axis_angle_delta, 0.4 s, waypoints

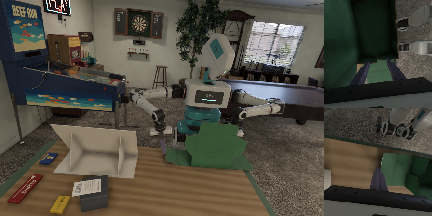R 430 -309 864, 0 22 -98, 0 98 22, 0. L 434 101 909, 0 0 -100, -100 -1 0, 64. Base. Camera 1368 -394 1548, -92 4 -38, 1 100 9

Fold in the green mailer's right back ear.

right position: 0.0 2.4 0.2; rotation: 0.98 0.10 -0.18 21.6
left position: 0.0 0.0 -0.7; rotation: -0.23 -0.15 0.96 0.1; gripper: 6.4
base: 0.0 0.0 0.0
